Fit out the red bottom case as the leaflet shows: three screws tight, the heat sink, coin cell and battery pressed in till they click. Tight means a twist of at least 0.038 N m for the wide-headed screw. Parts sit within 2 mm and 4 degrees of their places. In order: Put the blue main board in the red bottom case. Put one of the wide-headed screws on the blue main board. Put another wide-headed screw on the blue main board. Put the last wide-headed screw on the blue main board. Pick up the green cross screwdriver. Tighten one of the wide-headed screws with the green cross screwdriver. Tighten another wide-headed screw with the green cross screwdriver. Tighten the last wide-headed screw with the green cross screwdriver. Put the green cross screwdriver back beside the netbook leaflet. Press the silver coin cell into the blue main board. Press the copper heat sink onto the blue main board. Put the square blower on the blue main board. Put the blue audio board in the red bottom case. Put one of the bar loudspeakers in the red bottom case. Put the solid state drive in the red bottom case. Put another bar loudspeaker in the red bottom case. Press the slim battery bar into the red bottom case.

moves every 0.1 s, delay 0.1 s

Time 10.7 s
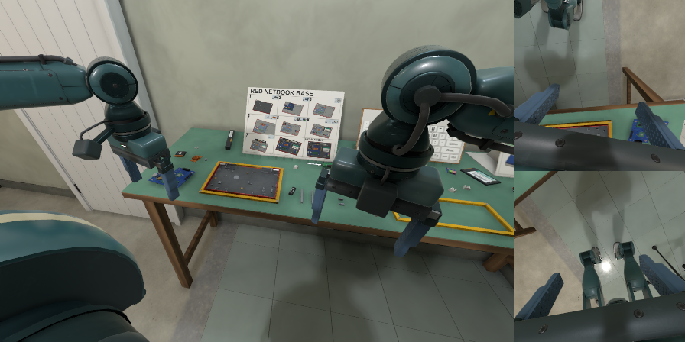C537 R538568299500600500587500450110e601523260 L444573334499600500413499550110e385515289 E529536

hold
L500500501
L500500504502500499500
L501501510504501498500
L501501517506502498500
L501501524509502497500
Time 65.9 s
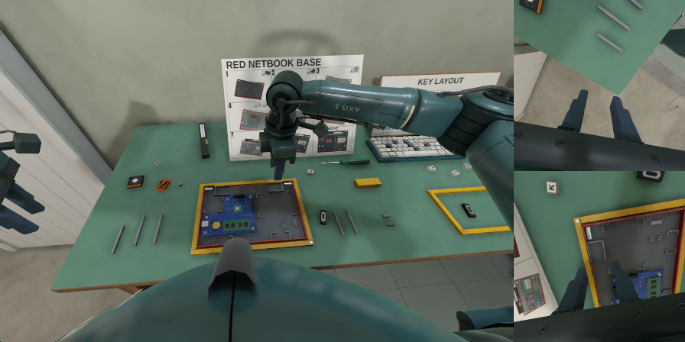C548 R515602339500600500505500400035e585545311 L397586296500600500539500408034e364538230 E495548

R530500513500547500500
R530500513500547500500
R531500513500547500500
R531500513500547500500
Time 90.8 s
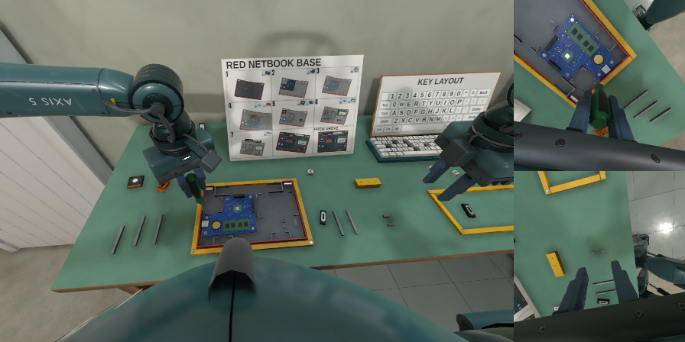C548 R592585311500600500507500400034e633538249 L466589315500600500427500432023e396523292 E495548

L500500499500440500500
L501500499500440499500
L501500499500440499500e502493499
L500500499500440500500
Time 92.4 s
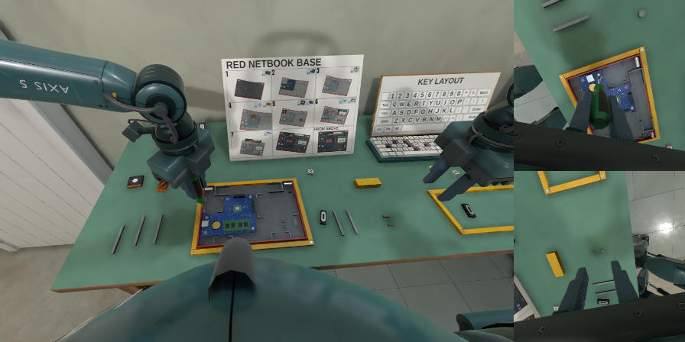C548 R592585311500600500507500400034e633538249 L467589315500600500537500593023e400511291 E495548

L500500500500487500500
L500500500
hold
hold
L500503500
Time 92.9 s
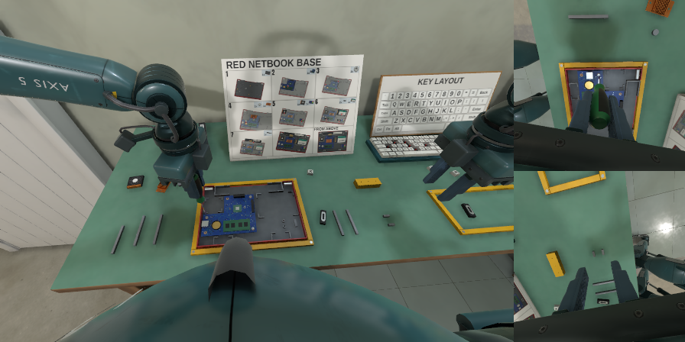C548 R592585311500600500507500400034e633538249 L467589315500600500517500599023e401509291 E495548

L500505499500505500500
L500504499499525500500
L500502499499547500500
L500502498499558500500e497508501
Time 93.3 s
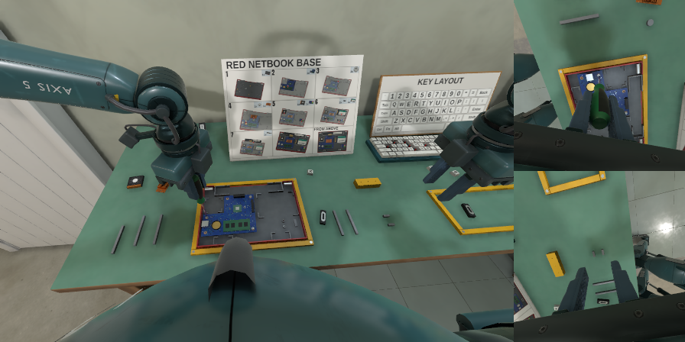C548 R592585311500600500507500400034e633538249 L467590315500600500541500591023e401511291 E495548

L499502498500561500500
L499502498500561500500
L498502499499561500500
L498502499499561500500e497507501
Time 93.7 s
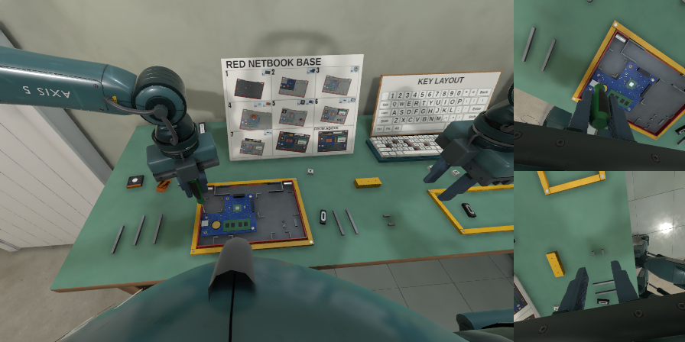C548 R592585311500600500507500400034e633538249 L467590315500600500597500525023e399514292 E495548

L498502499500561500500
L498502499500560501500
L498502500500560501500
L498502501500561500500e498506500
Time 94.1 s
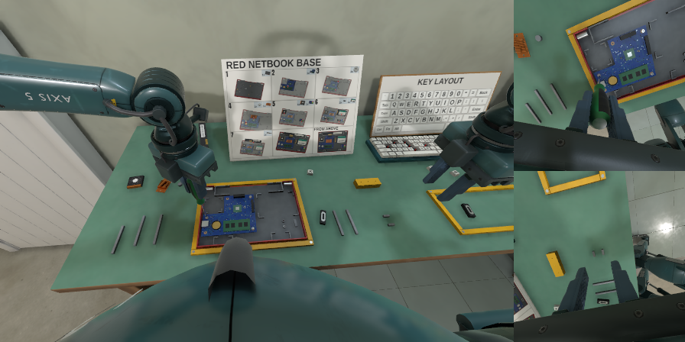C548 R592585311500600500507500400034e633538249 L467590315500600500580500440023e398518292 E495548

L499502501500561500500
L499502501500561500500
L499502501500561500500
L499502501500561500500e499506501
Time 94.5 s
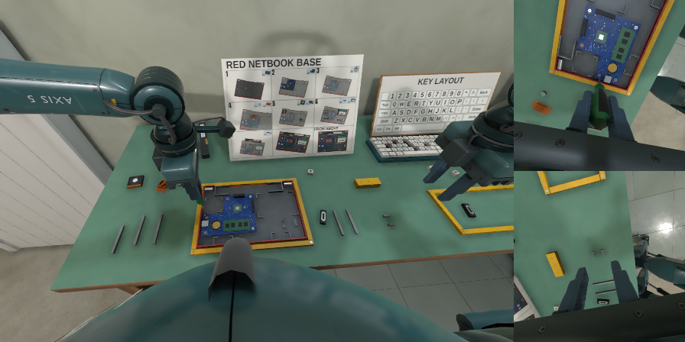C548 R592585311500600500507500400034e633538249 L466590315500600499503499400023e397520292 E495548

L500502501501560500500
L500502501501560500500
L500502501500561500500e500505501
L501502501500561500500
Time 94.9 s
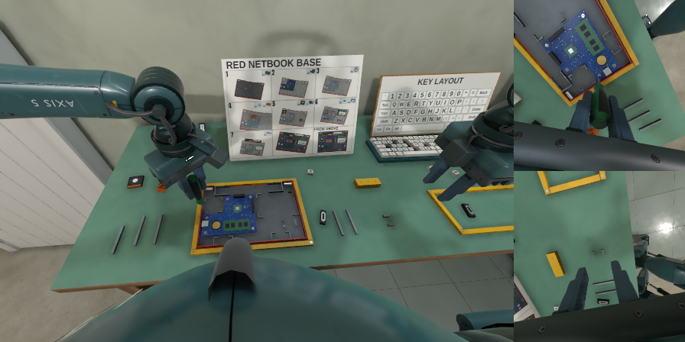C548 R592585311500600500507500400034e633538249 L466590315500600500424500435023e396523293 E495548

L501502501500561500500
L501502501500561500500
L501501501500557499500e499503500
L501499500500536499500
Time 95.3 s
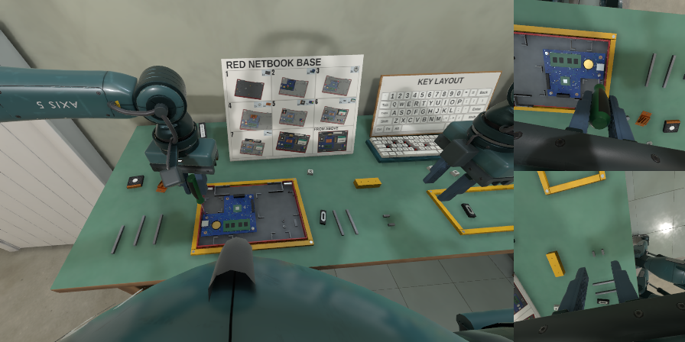C548 R592585311500600500507500400034e633538249 L467590315500600500402500518023e397525293 E495548

L500497500500509500500
L499497500500477500500
L499498500500453500500
L499500500500442500500e501494499
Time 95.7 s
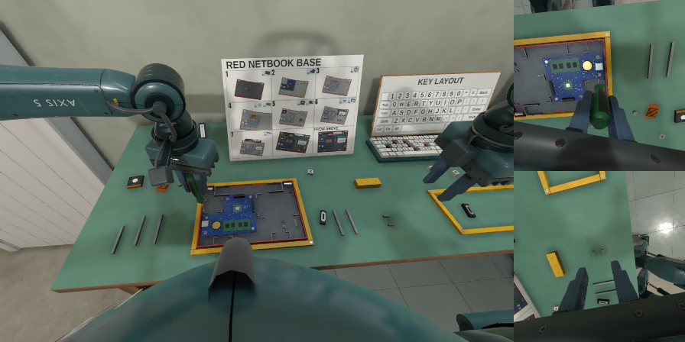C548 R592585311500600500507500400034e633538249 L467589315500600500401500514023e396525293 E495548

L499500500500440500500
L499499499500440500500
L499500499500440500500
L500500499500440500500e501493499
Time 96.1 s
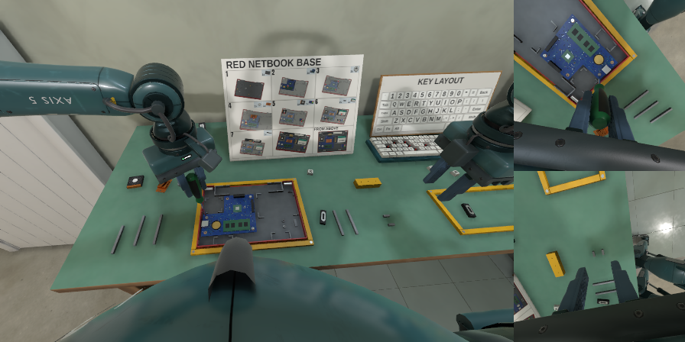C548 R592585311500600500507500400034e633538249 L466589315500600500427500432023e396523292 E495548

L500500499500440500500
L500500499500440500500
L500500499500440500500e502493499
L501500499500440500500
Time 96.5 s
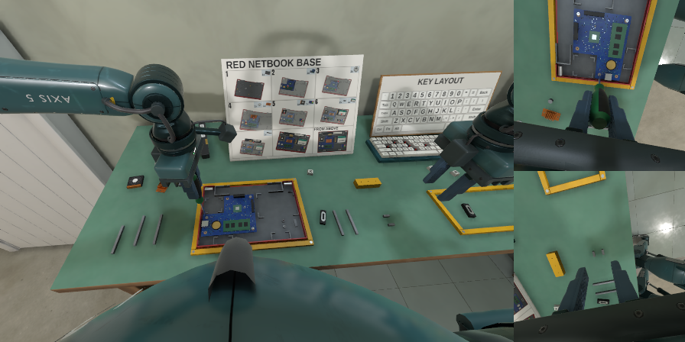C548 R592585311500600500507500400034e633538249 L466589315500600500507500400023e397520292 E495548

L501500499500440500500
L501500499500440500500e502491499
L501499500500440500500
L501499500500440500500
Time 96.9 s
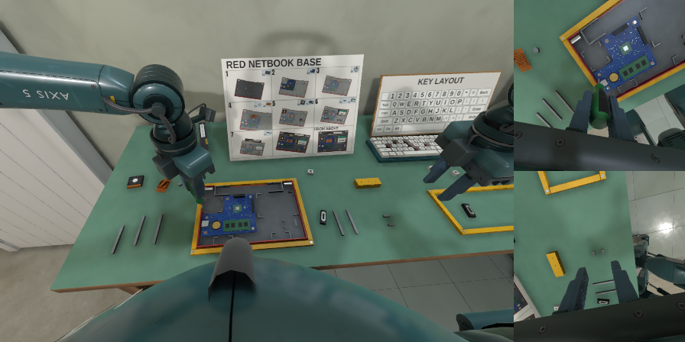C548 R592585311500600500507500400034e633538249 L467589314500600500582500443023e398517292 E495548

L501500500500440500500
L501500500500440500500e504490499
L501500500500440500500
L501500501500440500500
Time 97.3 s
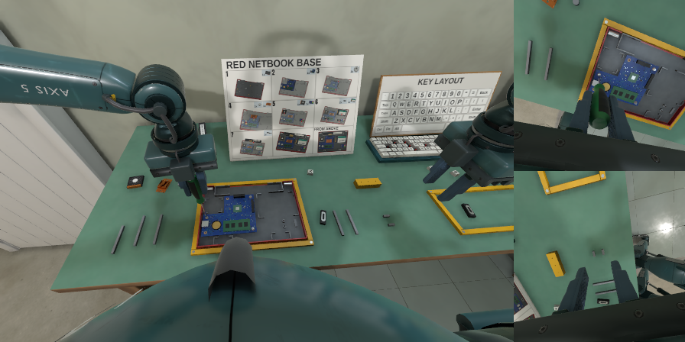C548 R592585311500600500507500400034e633538249 L467589314500600500596500529023e399514291 E495548

L500500501500440500500e506490499
L500500501500440500500
L501499501500444500500
L500500501500465500500
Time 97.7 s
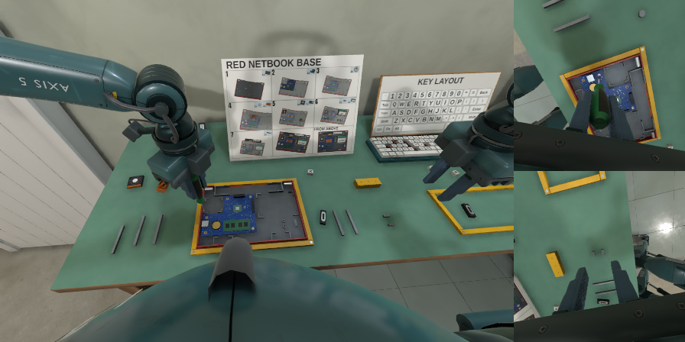C548 R592585311500600500507500400034e633538249 L467589315500600500538500593023e401510291 E495548

L500500500500487500500
L500500500
hold
hold
L500502500
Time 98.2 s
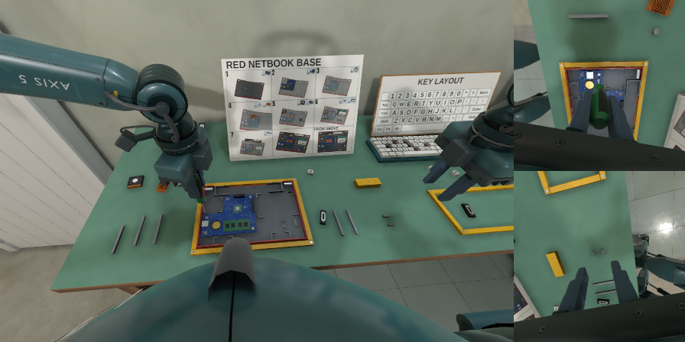C548 R592585311500600500507500400034e633538249 L467589315500600500517500598023e402508291 E495548

L500504499500504500500
L500504499500525500500
L499502499500547500500
L499502499500558500500e496508501
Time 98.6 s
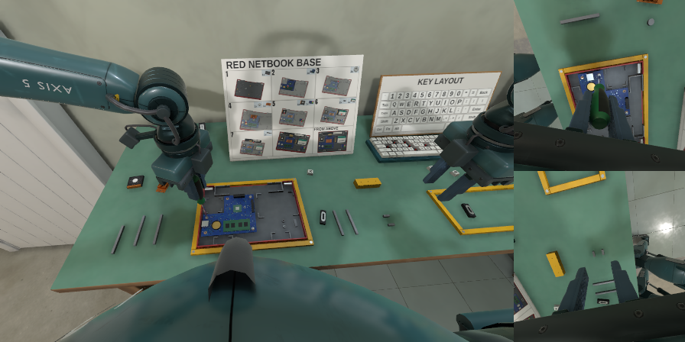C548 R592585311500600500507500400034e633538249 L467590315500600500541500591023e401510291 E495548

L499502499500560500500
L499502499500561500500
L499502500500561500500
L498502500500561500500e497507500
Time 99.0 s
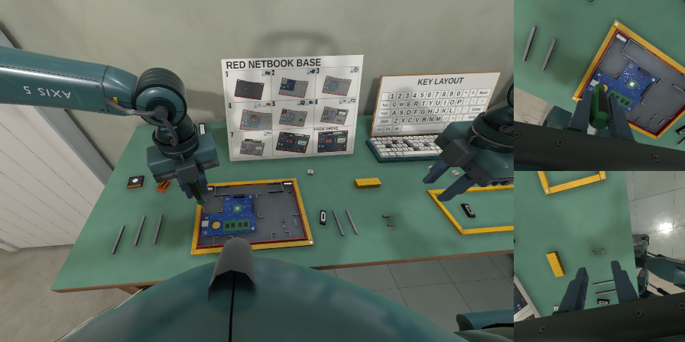C548 R592585311500600500507500400034e633538249 L467590314500600500597500525023e400513292 E495548

L498502500500561500500
L499502500500561500500
L499502500500561500500
L499502501500561500500e498506501
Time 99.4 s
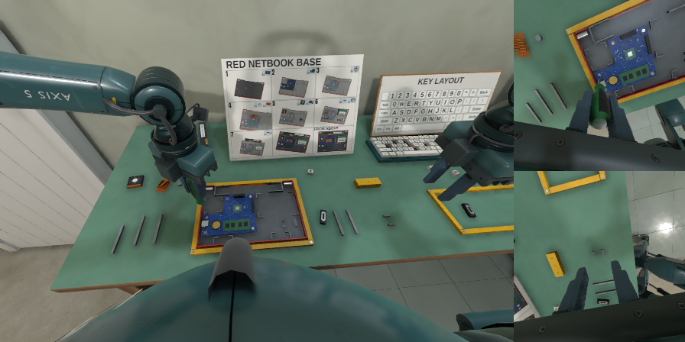C548 R592585311500600500507500400034e633538249 L466590315500600500580500440023e398516292 E495548

L499501501500560500500
L499501501500560500500
L500501501500561500500
L500501501500561500500e497505500
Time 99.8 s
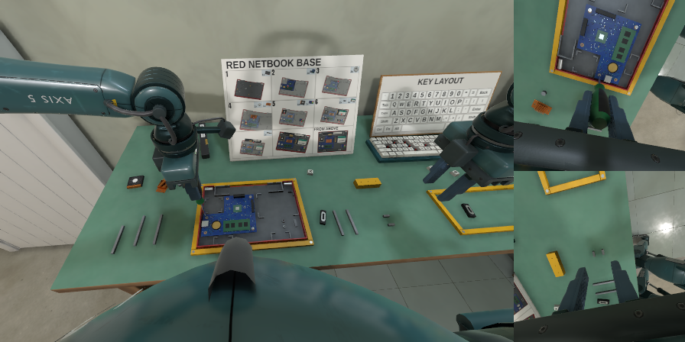C548 R592585311500600500507500400034e633538249 L466590315500600500503500400023e397520292 E495548

L500501501500560499500
L501501501500560499500
L501501500500560500500e500505501
L501501500500560500500
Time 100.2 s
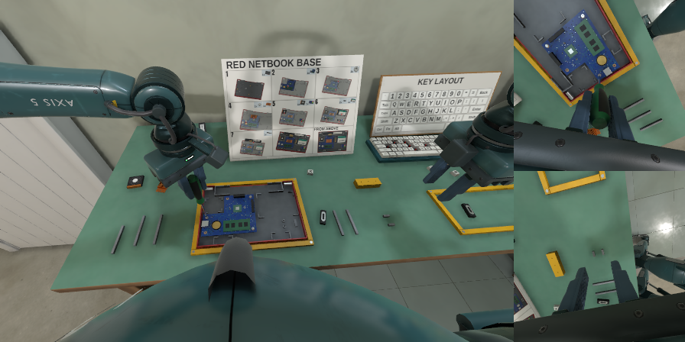C548 R592585311500600500507500400034e633538249 L466590315500600500424500436023e397522292 E495548

L501501500500560500500
L501501500500560500500e500504501
L501501500500556500500
L501499500500535500500
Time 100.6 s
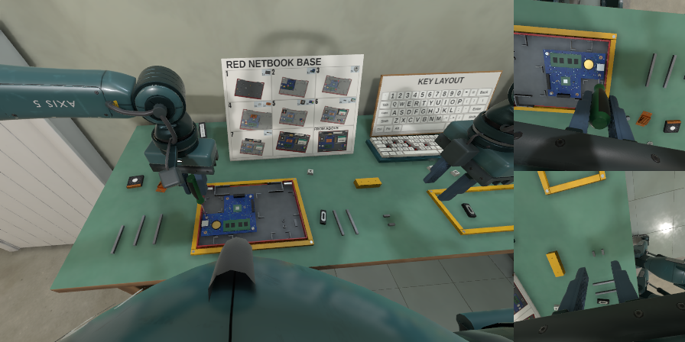C548 R592585311500600500507500400034e633538249 L467590315500600500402500519023e397524293 E495548

L500497500500509500500
L500497500500477500500
L500498500500453500500e500494499
L499499500500442500500
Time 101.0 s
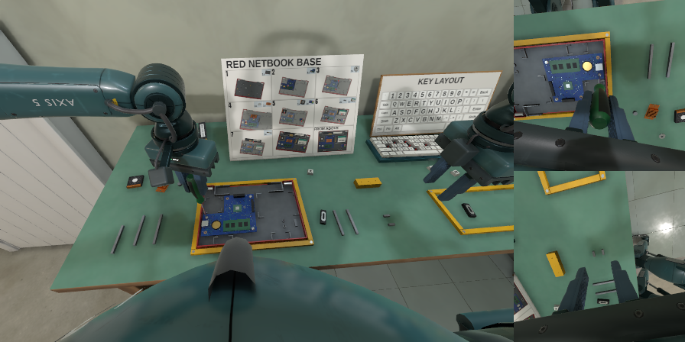C548 R592585311500600500507500400034e633538249 L467589315500600500401500514023e396524293 E495548

L499499500500440500500
L499500500500440500500e499492498
L499500500500440500500
L500500499500440499500
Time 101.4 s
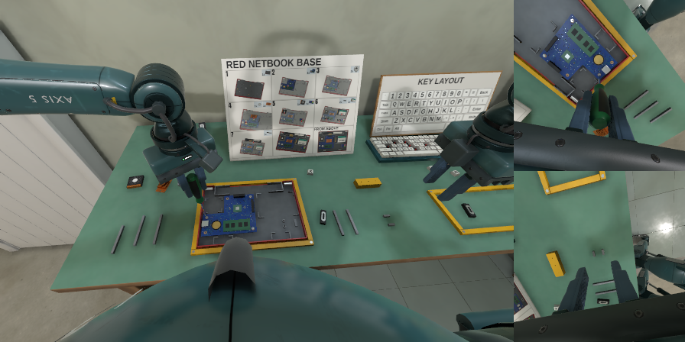C548 R592585311500600500507500400034e633538249 L466589315500600500427500432023e397522292 E495548

L500500499500440499500
L499500499500440500500e501491498
L500500499500440500500
L501500499500440500500
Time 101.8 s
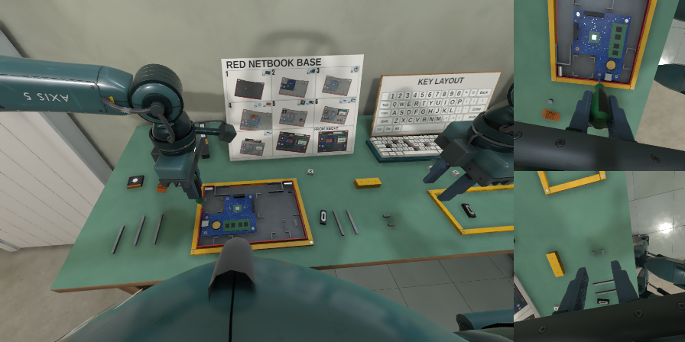C548 R592585311500600500507500400034e633538249 L466589315500600500507500400023e397519292 E495548

L501500499500440500500
L500499499500440500500e503491499
L501499499500440500500
L501500500500440500500
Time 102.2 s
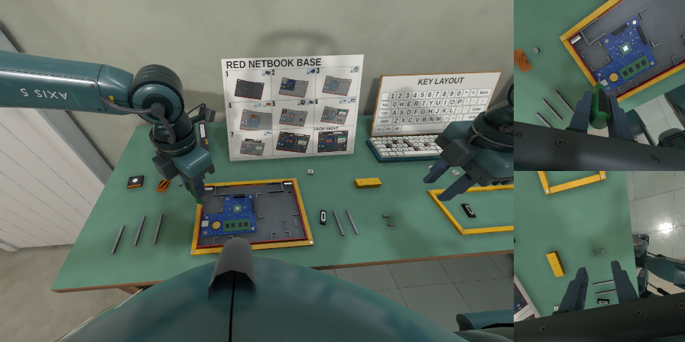C548 R592585311500600500507500400034e633538249 L466589314500600500582500443023e398516291 E495548

L501500501500440500500e504491499
L501500500500440500500
L501500500500440500500
L501500500500440500500e505490499
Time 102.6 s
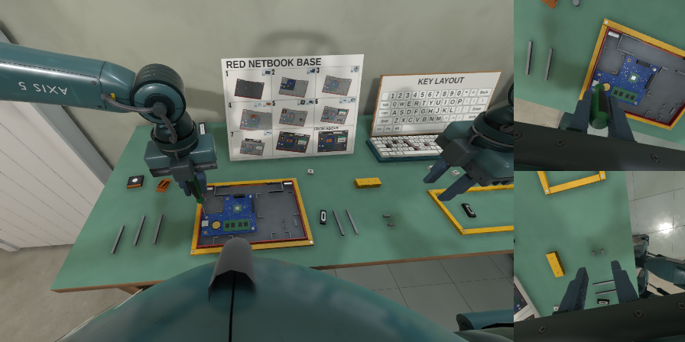C548 R592585311500600500507500400034e633538249 L467589314500600500596500529023e400512291 E495548

L500500501500440500500
L501500501500440500500
L500499501500444500500
L500500501500464500500e504492499
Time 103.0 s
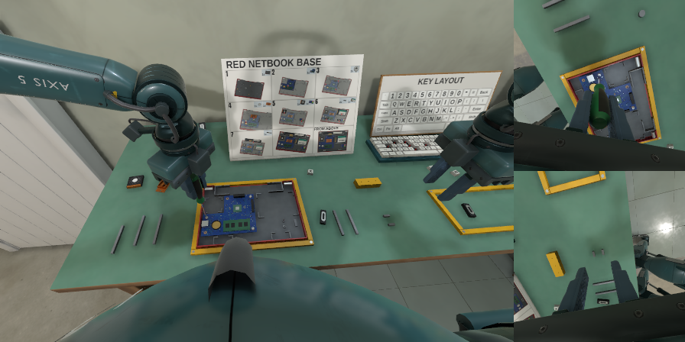C548 R592585311500600500507500400034e633538249 L467589315500600500538500592023e402509291 E495548

hold
L500500500500498500500
hold
hold
L500502500
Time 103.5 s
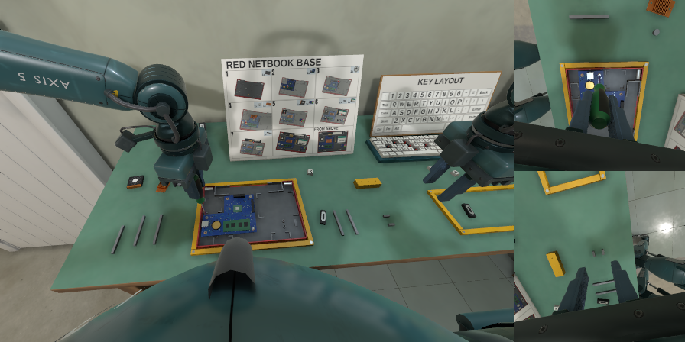C548 R592585311500600500507500400034e633538249 L467589315500600500517500599023e403507290 E495548

L500505500500504499500
L500504499500525499500
L500502499500547500500
L499502499500558500500
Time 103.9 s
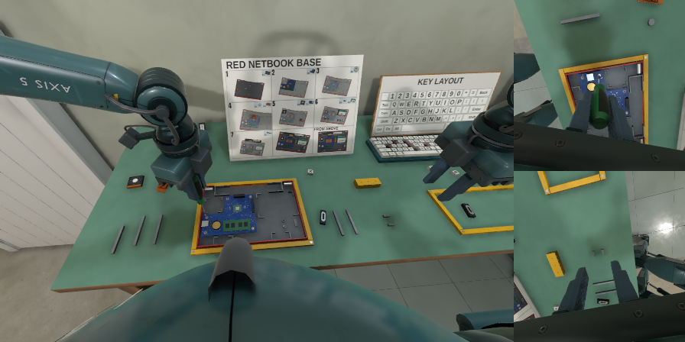C548 R592585311500600500507500400034e633538249 L467590315500600500541500591023e402508291 E495548

L499502499500561500500e495510501
L499502499500561500500
L499502499500561500500
L499502500500561500500e496509501
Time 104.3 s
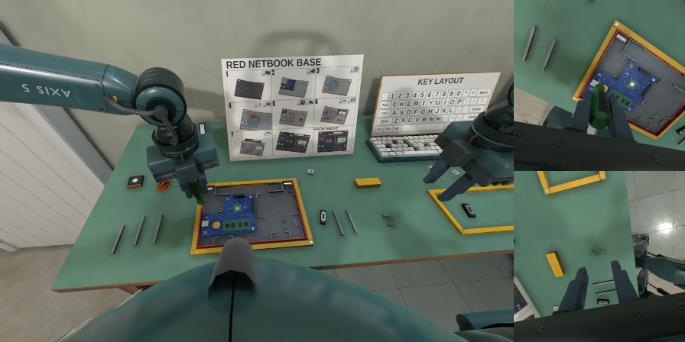C548 R592585311500600500507500400034e633538249 L467590314500600500597500526023e400512291 E495548

L499502500500561500500
L499502500500561500500
L499501500500561500500e496507500
L499501500500560499500
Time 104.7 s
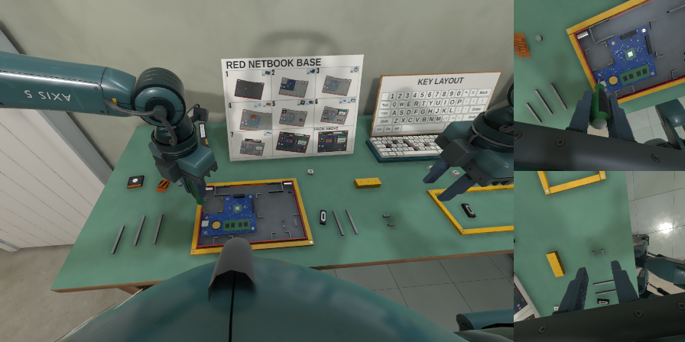C548 R592585311500600500507500400034e633538249 L466590314500600500580500440023e398516292 E495548

L499501501500560499500
L499501501500561500500e499506501
L500501501500561500500
L501501500501560500500
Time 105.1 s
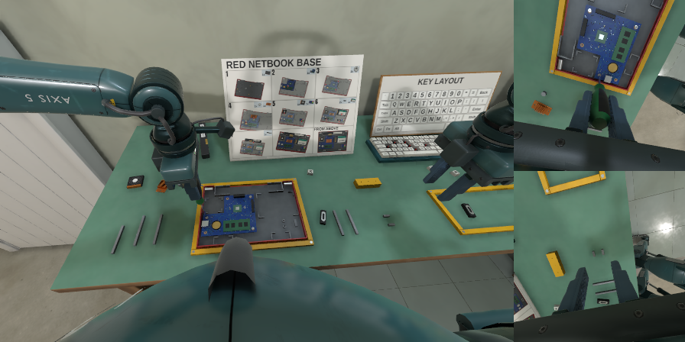C548 R592585311500600500507500400034e633538249 L466590315500600500503500400023e397519292 E495548

L501501500500560500500e499505501
L500501501500560500500
L501501501500560500500
L501501500500560500500e499505501
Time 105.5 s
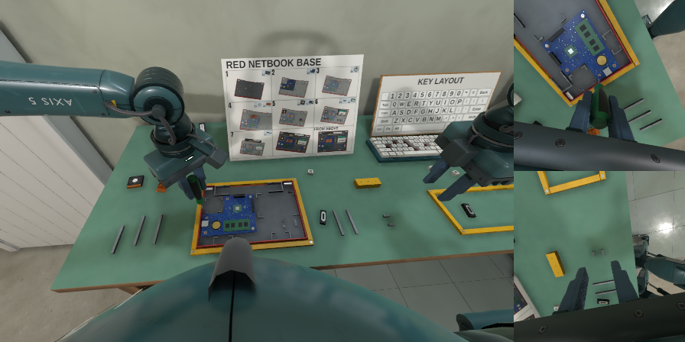C548 R592585311500600500507500400034e633538249 L466590315500600500424500435023e397521292 E495548

L501501500500560500500
L501501500500560500500
L501501500500556500500
L501499500500536500500e500500500
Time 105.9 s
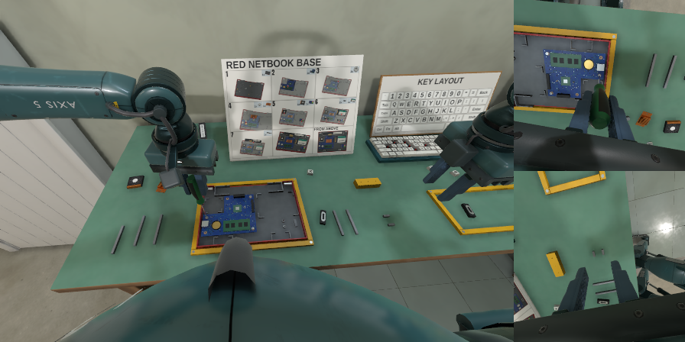C548 R592585311500600500507500400034e633538249 L467590315500600500402500518023e396524293 E495548

L501497500500509500500
L500496500500477500500
L499498500500453500500
L498500500500442500500e499494498
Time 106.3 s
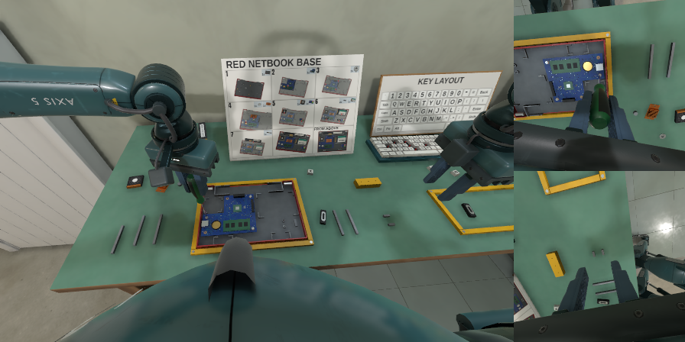C548 R592585311500600500507500400034e633538249 L467589315500600500401500515023e397523293 E495548

L499500500500440499500
L500499500500440499500
L499499499499440500500e501493499
L499500499499440500500
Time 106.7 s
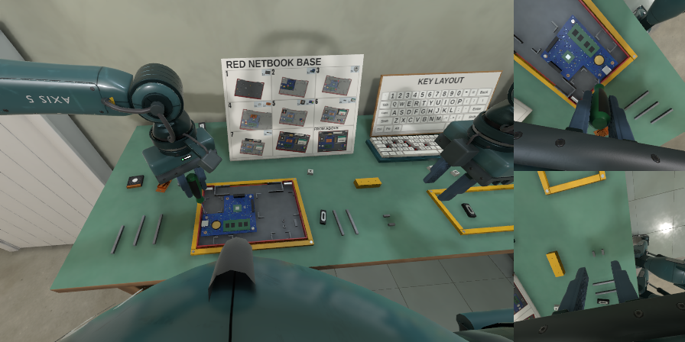C548 R592585311500600500507500400034e633538249 L466589315500600500427500432023e396521292 E495548

L500500500500440500500
L500500499500440500500e502493499
L500500499500440500500
L500500499500440500500
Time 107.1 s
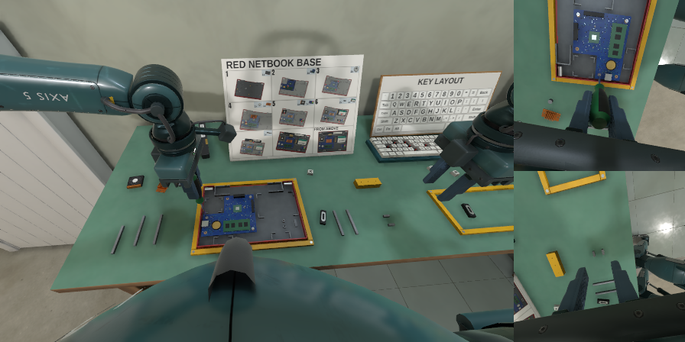C548 R592585311500600500507500400034e633538249 L466589315500600500507500400023e397519292 E495548

L500500499500440500500e503492499
L501500499500440500500
L501500499500440500500
L501499500500440499500e503490498
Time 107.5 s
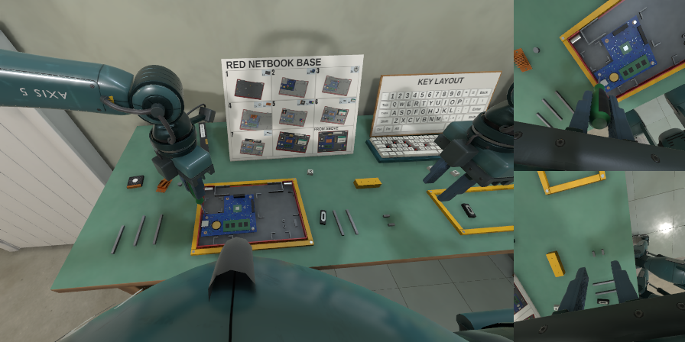C548 R592585311500600500507500400034e633538249 L466589314500600500582500443023e398515291 E495548

L501499500500440500500
L501500500500440500500
L501501500500440500500
L501500501500440500500e505489499
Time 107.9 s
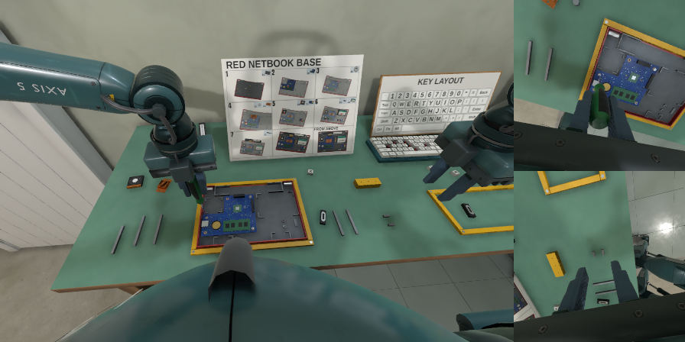C548 R592585311500600500507500400034e633538249 L467589314500600500596500529023e400512291 E495548

L501499501499440500500
L501499501499440499500
L500500501500444499500e505489497
L500500500500464500500
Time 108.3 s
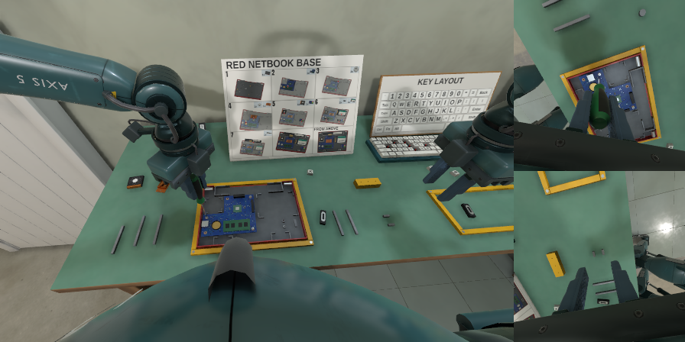C548 R592585311500600500507500400034e633538249 L467589315501600500538500593023e402508290 E495548

L500500500
hold
L500500500500500500500
hold
hold
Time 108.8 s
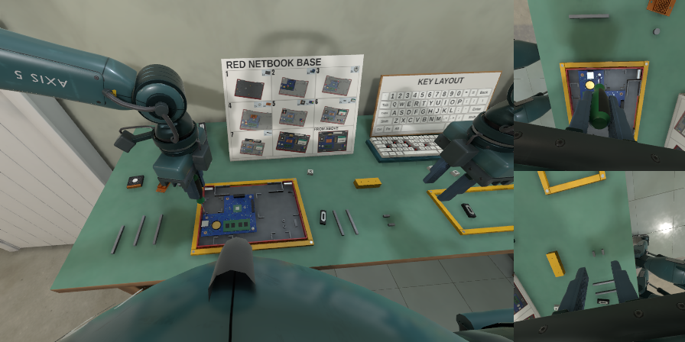C548 R592585311500600500507500400034e633538249 L467589315501600500517500598023e403506290 E495548

L500503500
L500505500500504501500
L500504500500525501500
L499502499500547500500
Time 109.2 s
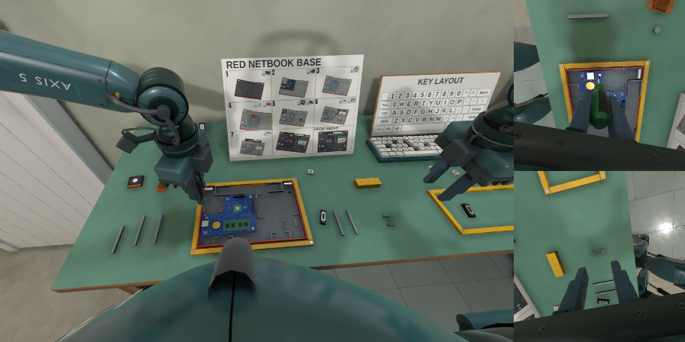C548 R592585311500600500507500400034e633538249 L467590315500600500524500597023e403506290 E495548

L499502499500558500500
L499502499500561500500
L499502500500561500500e495509501
L499502500500561500500
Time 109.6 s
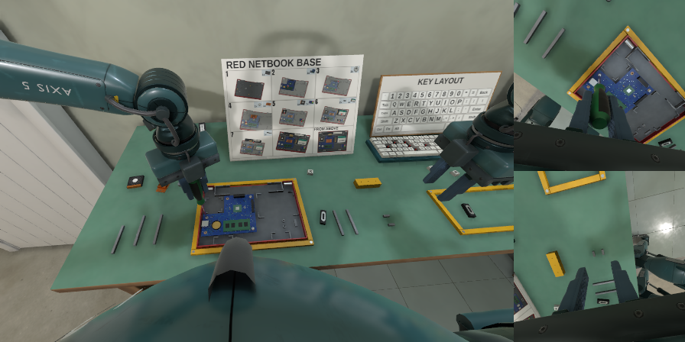C548 R592585311500600500507500400034e633538249 L467590314500600500589500546023e401510291 E495548

L499502500500561500500
L499502500500560500500
L499502501500560499500e496508500
L499502501500561499500
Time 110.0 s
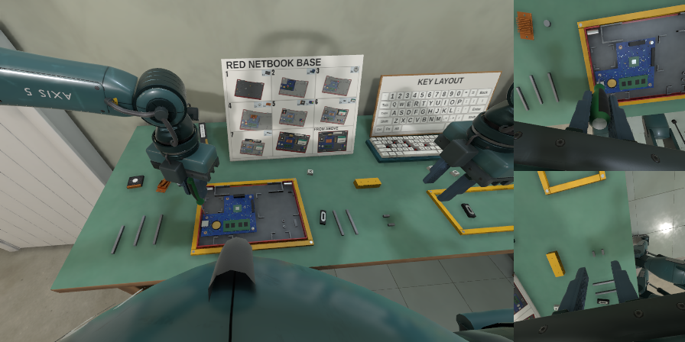C548 R592585311500600500507500400034e633538249 L467590314499600500592501460023e399514292 E495548

L499502501500561500500
L499502501500561500500
L500502501500561500500e499506501
L500502501500561500500
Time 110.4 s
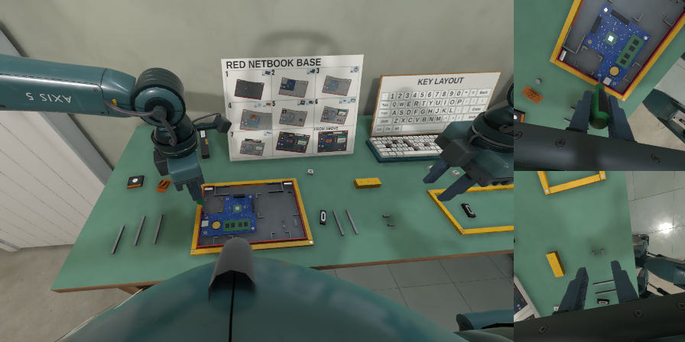C548 R592585311500600500507500400034e633538249 L466590315500600500526500403023e398518292 E495548

L500502501500561500500
L500502501499561500500
L500502501499561500500e499506501
L500502500500560500500
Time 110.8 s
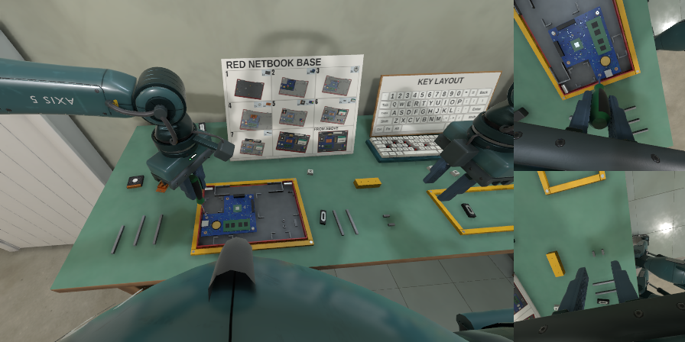C548 R592585311500600500507500400034e633538249 L466590315499600500440500420023e397520292 E495548

L501502500500560500500
L501502500500561500500e499505501
L501502500499561500500
L501501500499557500500
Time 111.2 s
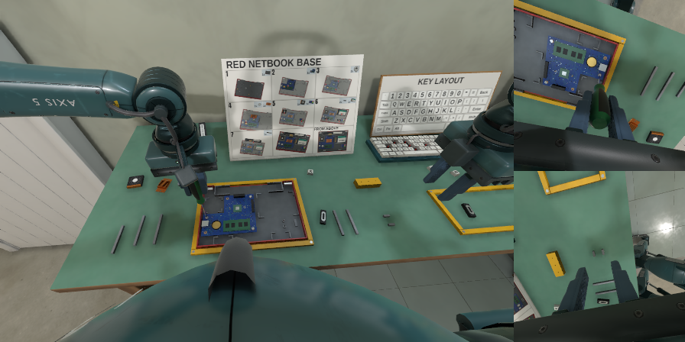C548 R592585311500600500507500400034e633538249 L467590315500600501400500496023e397522293 E495548

L501499500500536500500
L500497500500509500500
L499497500500478500500
L499498500500453500500e499493498
